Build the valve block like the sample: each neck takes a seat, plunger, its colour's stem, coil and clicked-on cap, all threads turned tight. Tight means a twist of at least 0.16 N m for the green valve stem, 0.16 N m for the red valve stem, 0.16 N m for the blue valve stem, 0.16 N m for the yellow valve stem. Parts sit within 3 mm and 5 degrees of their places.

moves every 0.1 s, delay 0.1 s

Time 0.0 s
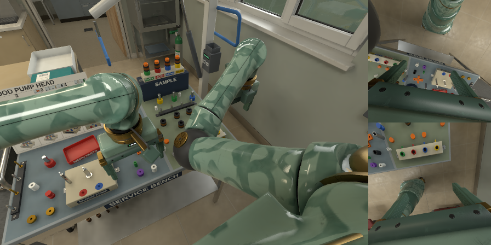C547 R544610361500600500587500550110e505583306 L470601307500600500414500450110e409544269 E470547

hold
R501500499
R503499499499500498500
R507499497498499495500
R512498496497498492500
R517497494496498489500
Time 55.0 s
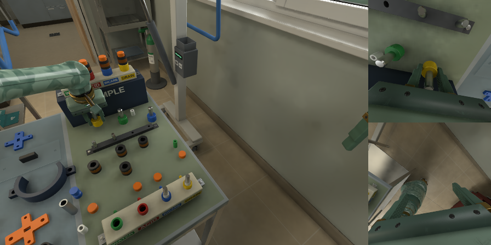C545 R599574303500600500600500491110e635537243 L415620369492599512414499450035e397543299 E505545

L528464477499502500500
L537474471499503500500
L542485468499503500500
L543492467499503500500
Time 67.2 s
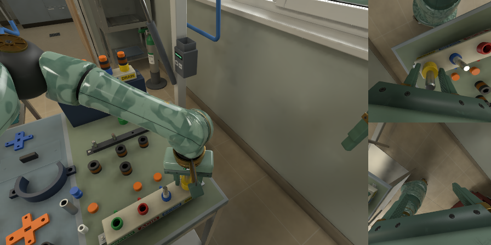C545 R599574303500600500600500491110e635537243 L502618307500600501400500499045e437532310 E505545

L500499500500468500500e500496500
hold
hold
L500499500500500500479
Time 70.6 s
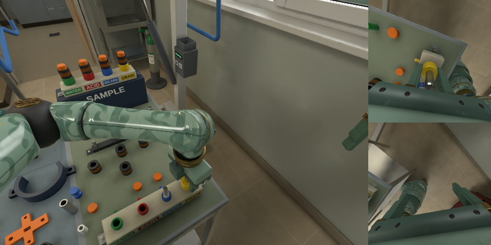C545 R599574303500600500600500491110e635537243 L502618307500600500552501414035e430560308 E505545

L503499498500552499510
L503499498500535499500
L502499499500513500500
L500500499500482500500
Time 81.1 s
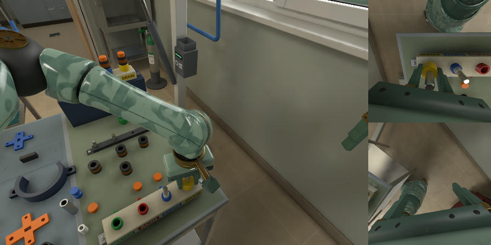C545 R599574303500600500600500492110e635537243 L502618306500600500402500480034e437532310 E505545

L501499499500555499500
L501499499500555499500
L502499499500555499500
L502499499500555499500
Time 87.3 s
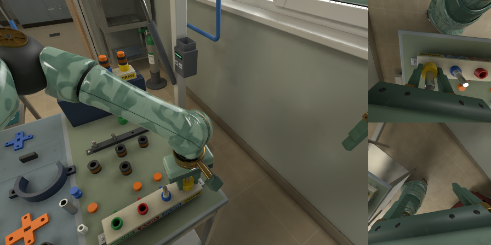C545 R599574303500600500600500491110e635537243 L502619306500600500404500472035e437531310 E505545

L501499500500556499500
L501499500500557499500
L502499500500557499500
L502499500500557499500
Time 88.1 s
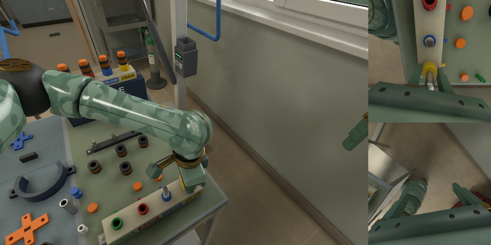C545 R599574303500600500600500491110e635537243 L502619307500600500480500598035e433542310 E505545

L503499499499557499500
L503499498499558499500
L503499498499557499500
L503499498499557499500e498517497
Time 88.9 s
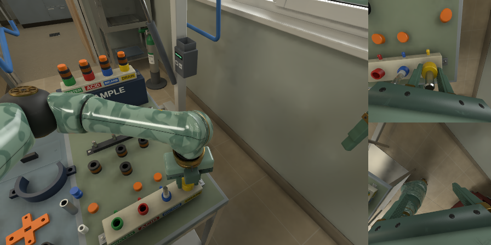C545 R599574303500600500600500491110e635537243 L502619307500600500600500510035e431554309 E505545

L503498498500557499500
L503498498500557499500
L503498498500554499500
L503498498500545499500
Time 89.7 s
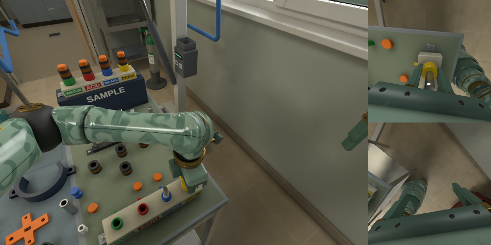C545 R599574303500600500600500491110e635537243 L502619307500600500533500406036e430562307 E505545

hold
hold
L501498498499502500511
hold
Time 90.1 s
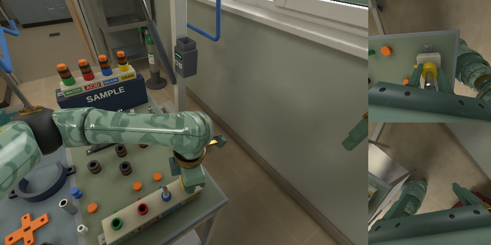C545 R599574303500600500600500491110e635537243 L502619307500600500524500403035e430563306 E505545

hold
hold
hold
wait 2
L500489499501493500500
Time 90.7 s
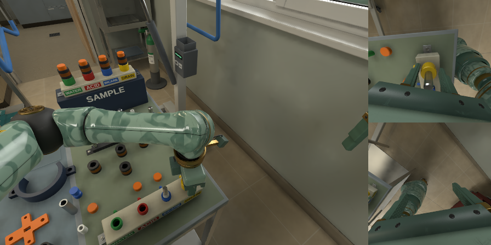C545 R599574303500600500600500491110e635537243 L502619306500600500522500402047e430563307 E505545

L499477499501484500500
L499471499500468500500
L499470500499452500500
L495472502500445501500
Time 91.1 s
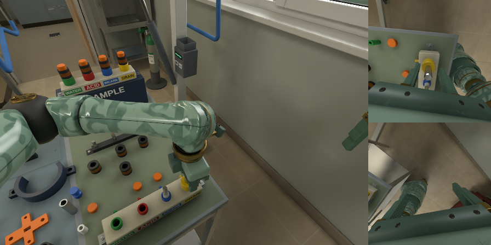C545 R599574303500600500600500491110e635537243 L502611306501600501546500411047e430555309 E505545

L490476505500443501500
L482485510500442500500
L476495514500444500500e478483496
L473501515500444500500e477488495
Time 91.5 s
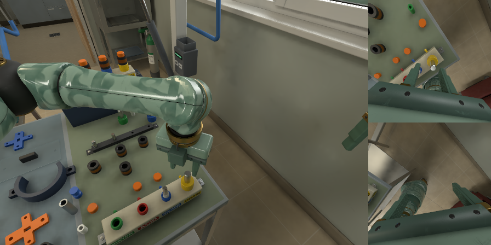C545 R599574303500600500600500492110e635537243 L498601309500600501597500474047e426540310 E505545

L473503515500444500500e477489494
L473504515500443500500
L474504515500443500500
L474506515500443501500
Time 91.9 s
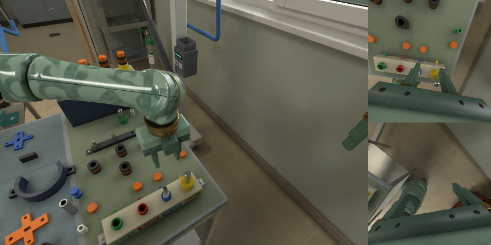C545 R599574303500600500600500491110e635537243 L486602315500600501584500555047e416535307 E505545

L474506515500444501500
L474506515500444500500
L474505515500444500500
L473505515501443500500
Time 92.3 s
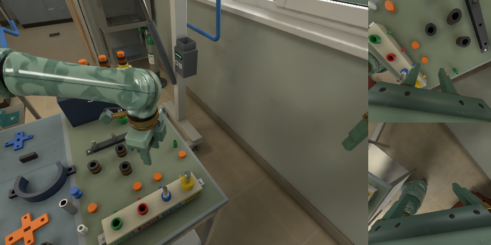C545 R599574303500600500600500491110e635537243 L475605322500600500515500599047e408532304 E505545

L474506514501444501500
L474506515500444500500
L474506515500444500500
L474506515500444500500
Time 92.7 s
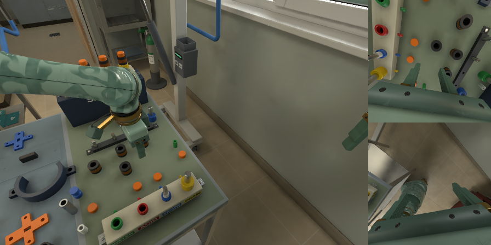C545 R599574303500600500600500491110e635537243 L464608329500600500435500576047e402529300 E505545

L474507515500444500500
L475508515501444500500
L475509514501445500500
L478513512500452500500
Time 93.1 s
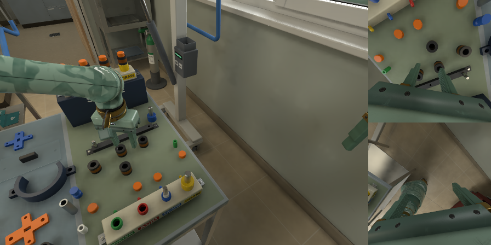C545 R599574303500600500600500491110e635537243 L452611335500600500400500503047e398528298 E505545

L483517509500463500500
L491517505500479500500e499511501
L497513502e499512501
L500507500501499500500e498510500
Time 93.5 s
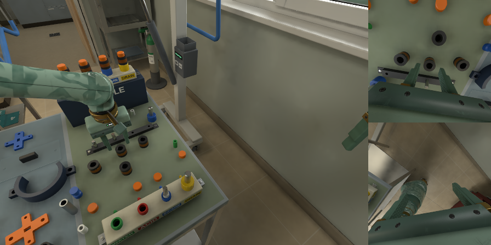C545 R599574303500600500600500491110e635537243 L445618339500600500413500450047e396530297 E505545

Le499504500
hold
hold
hold
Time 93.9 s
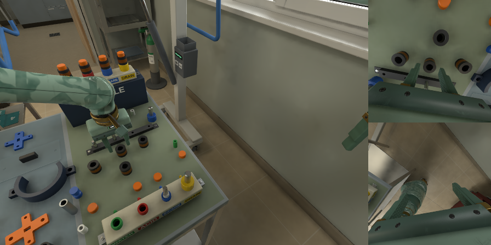C545 R599574303500600500600500491110e635537243 L445620339500600500414500449047e396532297 E505545

L500507499
L500515499
L500516500
L500511500
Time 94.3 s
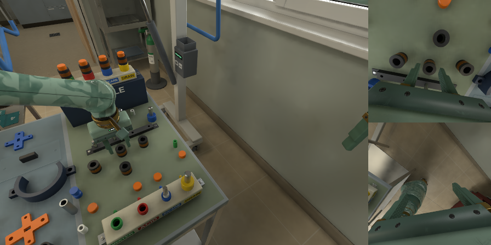C545 R599574303500600500600500491110e635537243 L445623339500600500414500449047e396534298 E505545

L500505500
hold
hold
L500499499500500500475
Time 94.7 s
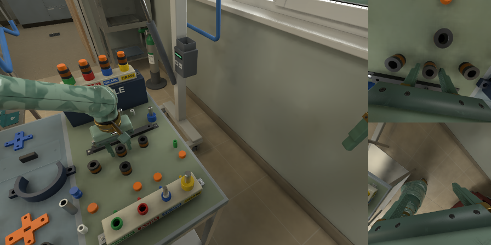C545 R599574303500600500600500491110e635537243 L445626339500600500414500449047e397536298 E505545

hold
hold
hold
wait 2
L500488500
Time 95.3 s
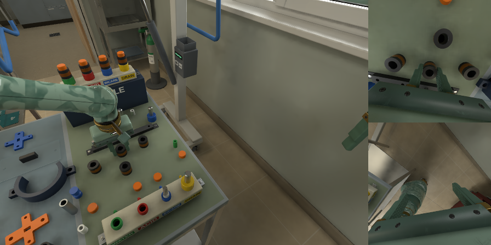C545 R599574303500600500600500491110e635537243 L445626339500600500414500449032e397536298 E505545

L502475499
L508464494500503500500
L517459489500506500500
L527464483499507500500
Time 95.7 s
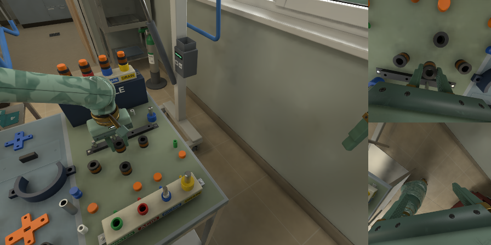C545 R599574303500600500600500491110e635537243 L447617338500600501413500451032e396531297 E505545

L535471479499508501500
L540479476499509501500
L543485474500510500500
L543489474500510499500
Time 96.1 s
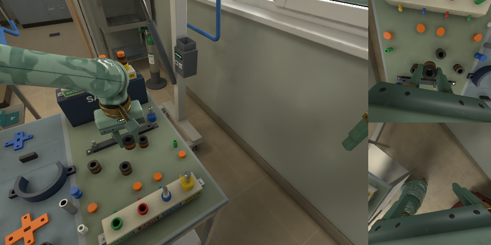C545 R599574303500600500600500491110e635537243 L461604330499600500408499461032e402522299 E505545

L543489474500509499500
L543490474499509500500
L544491474499509500500
L544491475500509500500
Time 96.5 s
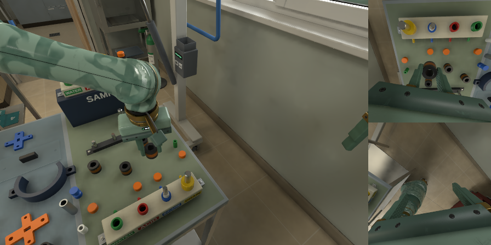C545 R599574303500600500600500491110e635537243 L480600319500600500403500475032e414518304 E505545

L541492476500509499500
L536496479500510499500
L528501483500510499500
L516505489500509500500
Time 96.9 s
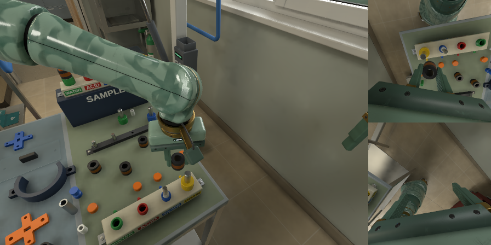C545 R599574303500600500600500491110e635537243 L497597309500600500401500489032e430515306 E505545

L507507495500508500500
L502505499500505499500
L500502500
hold
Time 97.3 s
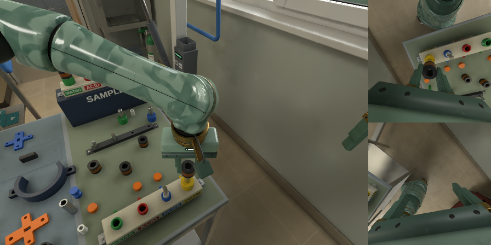C545 R599574303500600500600500492110e635537243 L502599306500600500400500500032e435517307 E505545

hold
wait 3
L500501499
L500503499
L499507499
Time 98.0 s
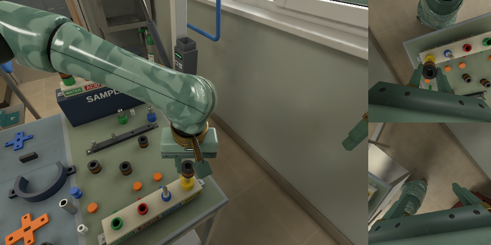C545 R599574303500600500600500491110e635537243 L502600306501600500400501500032e435518308 E505545

L499512500
L500516500
L500517500
L500514499
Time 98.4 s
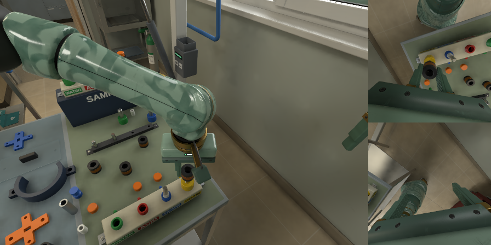C545 R599574303500600500600500491110e635537243 L502605306501600500400501500032e435521308 E505545

L500511499
L499508499
L500505500
L500502500
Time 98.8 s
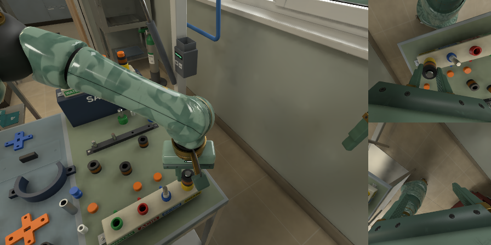C545 R599574303500600500600500491110e635537243 L502610306501600500400501500032e436524309 E505545

hold
hold
L499500499500501500513
hold
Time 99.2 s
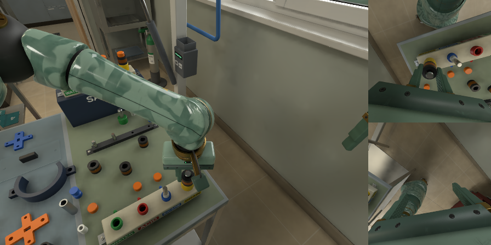C545 R599574303500600500600500491110e635537243 L502611306501600500400501500032e436525309 E505545

hold
hold
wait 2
L500487500500493501500
L500476503500486501493
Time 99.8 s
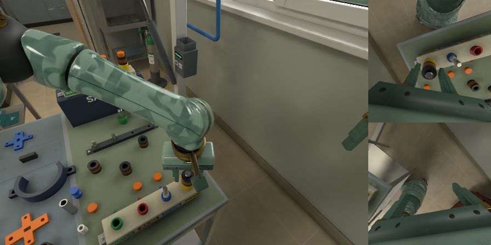C545 R599574303500600500600500491110e635537243 L502610306501600500400501500045e436525309 E505545

L498477516500484500500
L495488533500484500500
L493503544500484500500
L494516548500484500500
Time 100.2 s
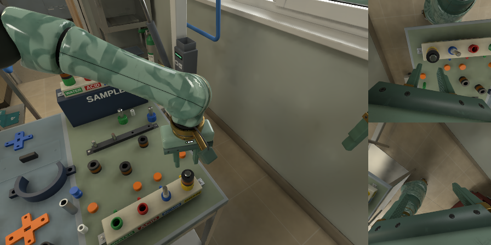C545 R599574303500600500600500492110e635537243 L501603316500600500403500476038e435519308 E505545

L494524548500484500500
L494527543500486500500
L496531529501490500500
L498532514501495500500
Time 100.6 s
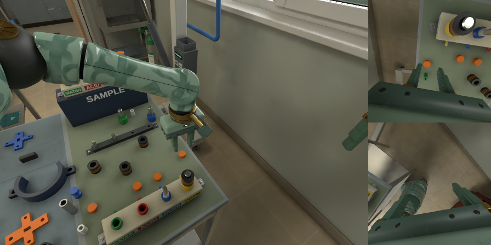C545 R599574303500600500600500491110e635537243 L498614335499600499411499455038e436528310 E505545

L500525504
L500516500
L500507500
L500503499
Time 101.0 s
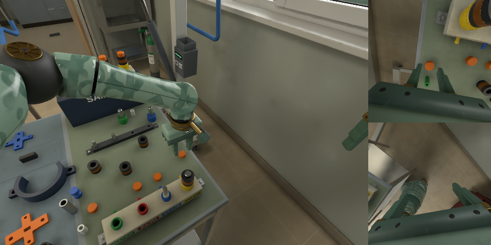C545 R599574303500600500600500491110e635537243 L497623337499600499412499453038e439536311 E505545

hold
hold
hold
L500506500
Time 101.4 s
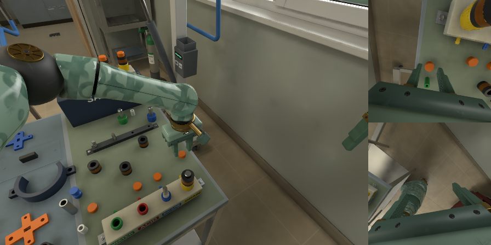C545 R599574303500600500600500491110e635537243 L497624337499600499412499453038e439536311 E505545

L500511499
L500511499501500499500
L500508500
L500504500
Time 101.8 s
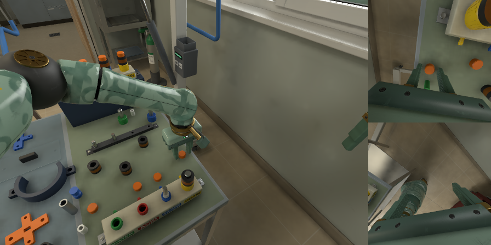C545 R599574303500600500600500491110e635537243 L497628337500600500412500453038e439538311 E505545

hold
hold
L500500499500500500475
hold
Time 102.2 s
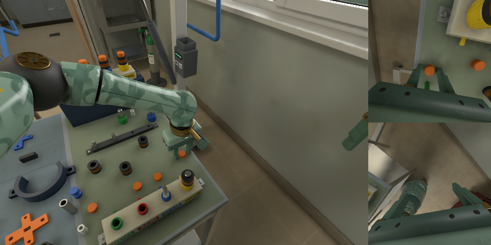C545 R599574303500600500600500491110e635537243 L498628337500600500412500453038e439539311 E505545

hold
hold
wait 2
L500488500
L500475498
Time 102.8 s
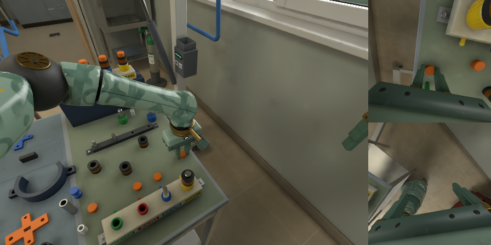C545 R599574303500600500600500491110e635537243 L498628337500600500412500453024e439539311 E505545

L501464489500503500500
L502460480500506501500
L503461469499510501500
L504466461499513500500
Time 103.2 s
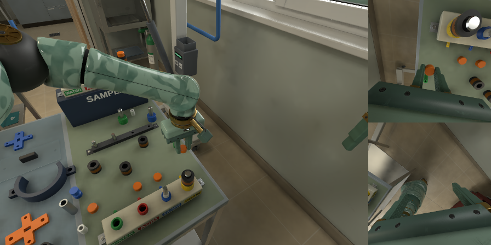C545 R599574303500600500600500491110e635537243 L499613331500600501409500459024e436530310 E505545

L505472457499514500500
L505477456499514501500
L505484461499515501500
L504491467499515500500
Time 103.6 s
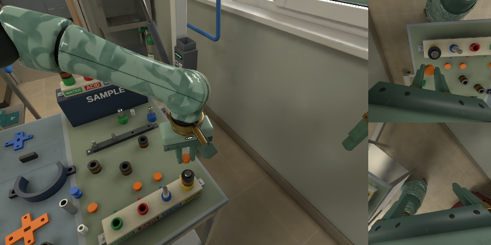C545 R599574303500600500600500491110e635537243 L501601314500600501402500478024e434519308 E505545

L503500479499515500500
L501506491500514500500
L500505497500509500500
L500502499
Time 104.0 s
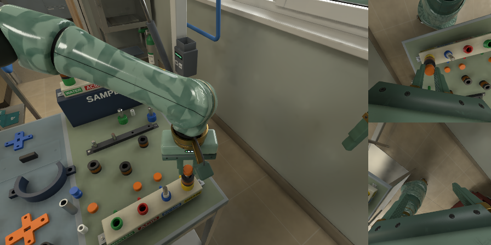C545 R599574303500600500600500491110e635537243 L502601306500600500400500499024e435518308 E505545

hold
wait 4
L500501499
L500503499
L499506500
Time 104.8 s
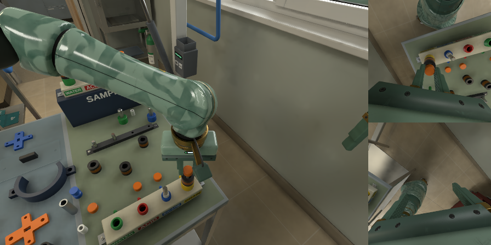C545 R599574303500600500600500491110e635537243 L502602306500600500400500500024e435519308 E505545

L499508500
L500508500
L500505499
L500502500
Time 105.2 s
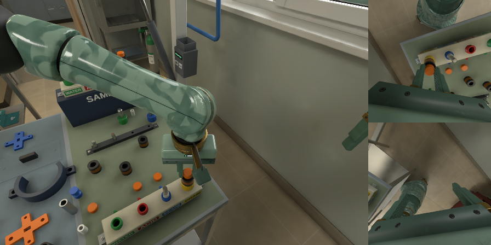C545 R599574303500600500600500491110e635537243 L502605306500600500400500500024e436521308 E505545

hold
hold
L500500500
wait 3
L500500499500500500511
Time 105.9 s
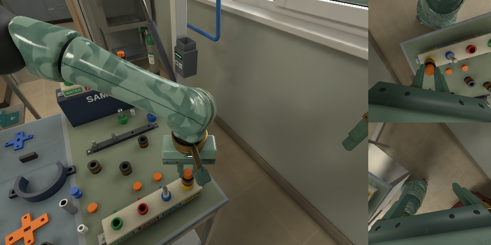C545 R599574303500600500600500491110e635537243 L502605306500600500400500500024e436521309 E505545

hold
hold
hold
L500498500
L500494501
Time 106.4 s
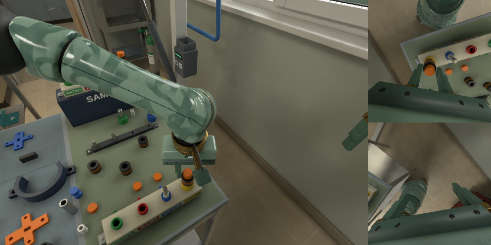C545 R599574303500600500600500491110e635537243 L502605306500600500400500500035e436521309 E505545

L499491501
L499491500
L500493499
hold
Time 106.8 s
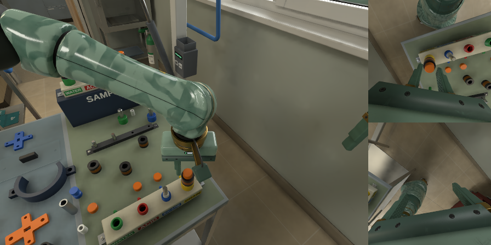C545 R599574303500600500600500491110e635537243 L502602307500600500400500500035e435519308 E505545

hold
L500500499500500500478
hold
hold
